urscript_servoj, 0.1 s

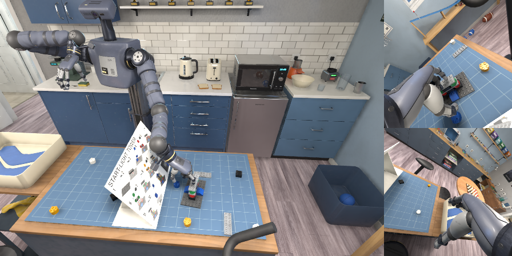R joints 112 16 -79 126 82 -104 107, 374 11 447, 0 0 -100, 100 0 0, 96, tips 15 -12 123, 21 106 124, 4 106 125, -13 107 122, -28 104 102. L joints 34 32 13 56 -17 -86 71, 510 658 115, 0 0 -100, 17 -99 0, 46, tips 15 -5 121, 15 -88 122, 7 -44 75, -10 -41 66, -21 -40 59. Torso joints 903. Base. Camera 1028 909 819, -76 -30 -57, -36 93 -1
servoj([1.9535, 0.2850, -1.3790, 2.1969, 1.4296, -1.8093, 1.8708]) # right
rq_move(0) # right
set_thumb([0.015, -0.012, 0.123]) # right
set_index([0.021, 0.106, 0.124]) # right
set_middle([0.004, 0.106, 0.125]) # right
set_ring([-0.013, 0.107, 0.122]) # right
set_little([-0.028, 0.104, 0.102]) # right
servoj([0.5891, 0.5631, 0.2268, 0.9828, -0.2943, -1.5030, 1.2415]) # left
rq_move(134) # left
set_thumb([0.015, -0.005, 0.121]) # left
set_index([0.015, -0.088, 0.122]) # left
set_middle([0.007, -0.044, 0.075]) # left
set_ring([-0.010, -0.041, 0.066]) # left
set_little([-0.021, -0.040, 0.059]) # left
set_torso([0.903])
set_base([0.000, 0.000, 0.0000])

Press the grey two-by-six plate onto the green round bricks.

servoj([1.9540, 0.2832, -1.3789, 2.1963, 1.4301, -1.8098, 1.8719]) # right
servoj([0.5897, 0.5628, 0.2269, 0.9757, -0.2943, -1.4963, 1.2432]) # left
set_index([0.015, -0.089, 0.122]) # left
set_middle([0.007, -0.044, 0.074]) # left
set_little([-0.022, -0.040, 0.058]) # left
set_base([0.000, 0.000, -0.0002])
